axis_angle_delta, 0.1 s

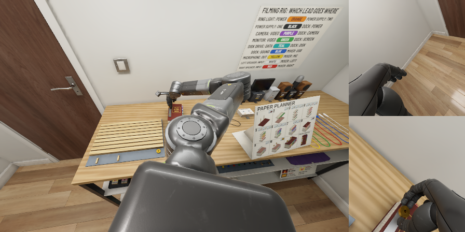R 185 -723 88, 0 0 -100, 45 -89 0, 25, tips 15 27 125, 24 67 125, 6 67 125, -10 40 66, -22 40 59. L 271 340 515, 0 0 -100, -100 0 0, 96, tips 15 12 123, 21 -106 124, 4 -106 125, -13 -107 122, -28 -104 102. Base. Head -77 44. Camera 11 -81 622, 16 -70 -69, -97 -22 1

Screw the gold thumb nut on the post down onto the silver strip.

right position: 0.0 -0.1 0.0; rotation: 0.01 -0.01 -1.00 4.0; gripper: 1.7; thumb: 0.0 0.4 0.0; index: 0.0 -0.5 0.0; middle: 0.0 -0.4 0.0; ring: 0.0 0.0 0.0; little: 0.0 0.0 0.0
left position: 0.0 0.0 0.0
base: 0.0 0.0 0.0
